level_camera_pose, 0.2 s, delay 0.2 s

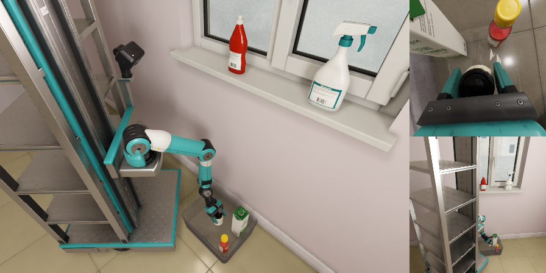R 48 1297 697, 41 81 -42, -72 0 -69, 59. Camera 1452, -2 67 74, 100 3 0
R512824424541581458428500431059

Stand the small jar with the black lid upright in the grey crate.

R512826424541581458428500430056
